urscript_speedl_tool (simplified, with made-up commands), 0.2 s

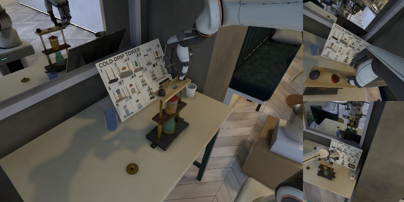R 106 401 672, 1 100 0, -49 1 87, 40, tips 23 34 178, 34 95 178, 9 95 178, -14 57 94, -31 55 85. Base. Camera 689, 1 64 77, 100 -2 0

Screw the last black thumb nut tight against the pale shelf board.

speedl(in_tool([-0.026, 0.089, 0.001, 0.00, 0.00, 0.00]), a=5)
rq_move(186)
set_thumb([-0.006, 0.004, -0.002])
set_index([0.000, 0.000, 0.000])
set_middle([0.000, 0.000, 0.000])
set_ring([0.000, 0.000, 0.000])
set_little([0.000, 0.000, 0.000])
set_base([0.000, 0.000, 0.00])
